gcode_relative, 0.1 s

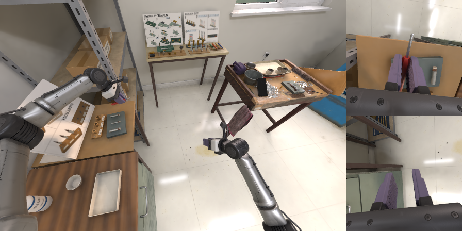R 532 -114 814, 37 55 -75, 46 -81 -36, 28. L 610 412 947, 10 -33 -94, -94 -35 2, 13. Base. Camera 231 17 1433, 57 13 -81, 23 -97 0

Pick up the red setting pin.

T1 G91 G1 X-1.9 Y15.2 Z11.5 A2.6 B-2.3 C2.1 S28.3
T2 G91 G1 X-7.3 Y-11.3 Z9.1 A-2.8 B-0.6 C-1.1 S0.0
